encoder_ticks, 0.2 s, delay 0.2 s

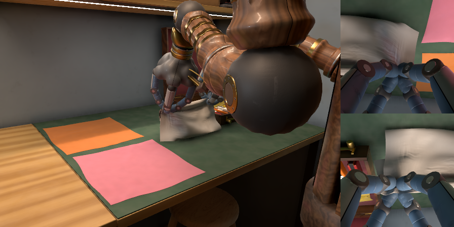R joints -23 -10 5 121 2 -86 -38, 536 -94 107, 38 14 -91, 49 81 33, 9, tips 0 -16 176, 12 -1 175, -1 13 175, -11 1 174. L joints 6 -15 -26 123 -12 -86 -20, 504 85 106, 41 -3 -91, -73 58 -35, 3, tips 0 13 177, 10 2 176, 0 -10 175, -12 -2 177. Torso joints 528. Base. Camera -223 471 324, 85 -46 -28, -47 -88 3
1786,1931,2105,3424,2066,1064,1621,9,0,-16,176,12,-1,175,-1,13,175,-11,1,174,2119,1877,1753,3452,1911,1072,1818,3,0,13,177,10,2,176,0,-10,175,-12,-2,177,528,0,0,2048

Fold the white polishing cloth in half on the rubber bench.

1793,1984,2112,3339,2074,1071,1606,0,0,-12,174,7,0,172,0,6,171,-8,0,172,2131,1931,1760,3375,1947,1077,1818,0,0,6,173,3,0,172,0,-4,171,-3,0,172,528,0,0,2048
